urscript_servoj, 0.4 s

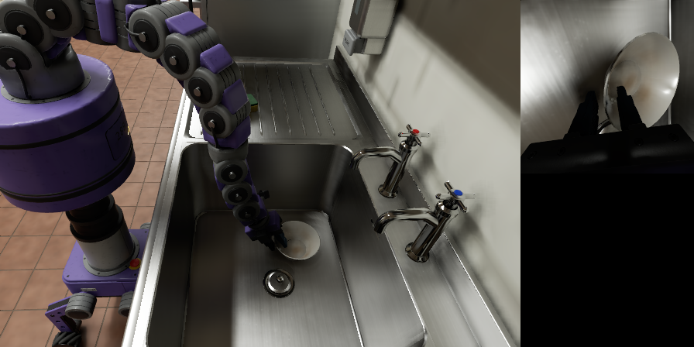R joints 1 32 14 20 -36 -9 104, 591 -148 655, 49 -2 -87, 87 -7 49, 31. Torso joints 190. Base. Camera 460 -707 1472, 8 73 -68, 100 -6 5
servoj([0.0155, 0.5638, 0.2405, 0.3434, -0.6326, -0.1559, 1.8144])
rq_move(172)
set_torso([0.190])
set_base([0.000, 0.000, 0.0000])

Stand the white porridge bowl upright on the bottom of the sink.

servoj([-0.0445, 0.4998, 0.3836, 0.4015, -0.6297, -0.1572, 1.5509])
rq_move(59)
set_base([0.000, 0.000, 0.0001])
